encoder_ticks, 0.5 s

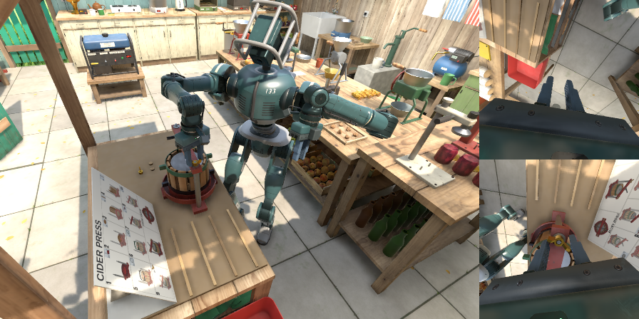R joints 104 13 -87 64 -81 100 -20, 545 -56 283, 1 0 -100, 95 -30 1, 40. L joints 107 66 -76 121 -81 104 -63, 393 273 318, 26 0 -97, -84 49 -23, 24. Torso joints 379. Base. Camera 1095 348 846, -71 -30 -64, -42 90 5
3233,2192,1053,2775,1132,3191,1818,40,3269,2798,1186,3427,1129,3227,1330,24,379,0,0,2048

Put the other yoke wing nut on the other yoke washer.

3251,2204,1067,2747,1151,3216,1829,62,3269,2797,1186,3427,1128,3227,1331,24,379,0,0,2048
